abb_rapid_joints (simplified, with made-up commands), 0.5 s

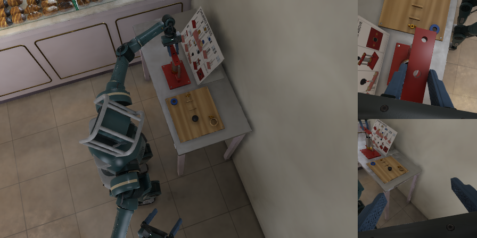R joints 118 124 -51 116 -32 93 -47, 176 -397 545, 69 60 -40, 72 -55 43, 110. L joints 59 69 -36 62 -86 109 -94, 444 523 264, 3 -42 -91, -100 -7 0, 36. Torso joints 440. Base. Camera 193 -478 1819, 10 35 -93, 97 -26 1
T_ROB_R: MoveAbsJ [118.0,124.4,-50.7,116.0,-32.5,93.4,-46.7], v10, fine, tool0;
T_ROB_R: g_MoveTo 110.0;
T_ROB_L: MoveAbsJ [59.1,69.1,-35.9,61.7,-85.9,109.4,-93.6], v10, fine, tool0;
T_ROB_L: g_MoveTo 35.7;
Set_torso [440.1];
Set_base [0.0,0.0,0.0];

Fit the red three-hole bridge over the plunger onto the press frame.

T_ROB_L: MoveAbsJ [59.4,66.5,-37.1,58.5,-88.5,107.3,-95.6], v50, fine, tool0;
T_ROB_L: g_MoveTo 25.9;
Set_base [0.0,0.2,0.0];
